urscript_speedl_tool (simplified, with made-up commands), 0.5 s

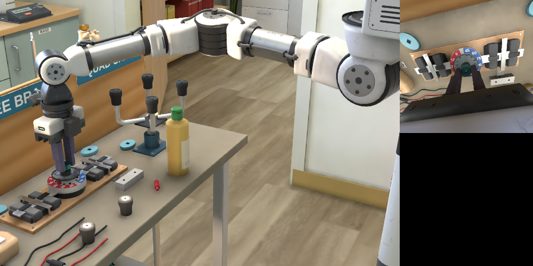R -305 561 1076, 1 100 0, 46 0 89, 23. Base. Camera 641, 0 41 91, 100 1 0

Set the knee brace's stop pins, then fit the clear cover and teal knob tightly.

speedl(in_tool([0.000, 0.000, 0.000, 0.00, -0.01, 1.84]), a=5)
rq_move(254)
set_base([0.000, 0.000, 0.000])
